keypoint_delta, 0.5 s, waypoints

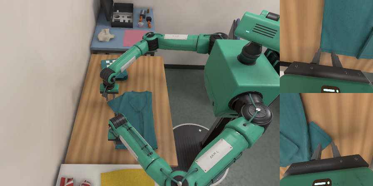R -141 953 756, 0 100 -1, -100 0 -2, 32. L -58 956 450, 1 100 0, 100 -1 1, 35. Base. Camera 999, 4 76 65, 100 -5 0

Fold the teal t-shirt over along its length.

R500505500500501501500501501 L499504500499500499499500499 B500500500
